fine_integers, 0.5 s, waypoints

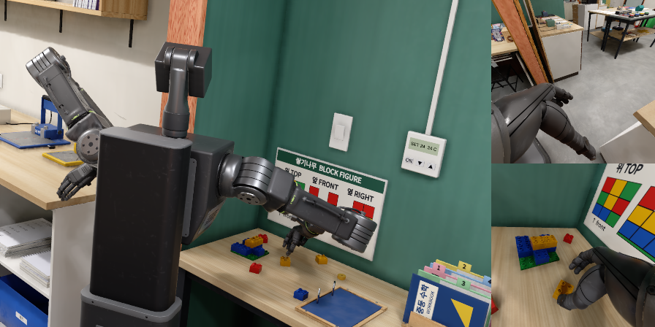R 545 -233 56, -12 36 -92, 94 33 0, 47, tips 13 9 104, 20 69 105, 5 69 105, -8 34 56, -18 33 50. L 289 414 196, 42 40 -82, 85 -48 21, 81, tips 13 10 103, 18 -89 104, 3 -89 105, -11 -90 102, -24 -88 86. Base. Camera -1241 -542 790, 93 26 -25, 29 -95 12
54466,-23307,5596,-16274,-22873,-3248,4654,1286,947,10435,2024,6864,10496,545,6857,10497,-849,3394,5557,-1823,3301,5012,28934,41439,19642,-24431,-15348,-9021,8060,1264,1031,10331,1775,-8900,10427,335,-8949,10526,-1056,-9013,10209,-2364,-8789,8573,0,0,0

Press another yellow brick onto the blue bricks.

54469,-23322,4414,-16322,-22830,-3244,4443,1294,1201,10436,2023,6623,10496,543,6610,10495,-850,3391,5535,-1782,3322,4961,28942,41447,19634,-24442,-15360,-9007,8060,1263,1029,10332,1776,-8898,10428,335,-8947,10526,-1057,-9014,10208,-2364,-8788,8574,-6,-6,1
